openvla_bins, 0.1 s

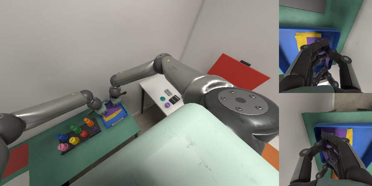R -210 75 850, -23 39 89, 56 81 -20, 0, tips 0 -7 145, 23 -1 145, 0 8 149, -23 -4 145. L -297 136 812, -12 32 94, -59 -78 19, 0, tips 0 7 145, 23 -1 145, 0 -9 148, -23 0 145. Base. Camera 808, 0 -57 -82

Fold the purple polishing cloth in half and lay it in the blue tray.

129 131 129 128 128 128 1 128 128 128 128 128 128 128 128 128 128 128 128 129 131 129 128 127 127 0 128 128 128 128 128 128 128 128 128 128 128 128 128 128 128
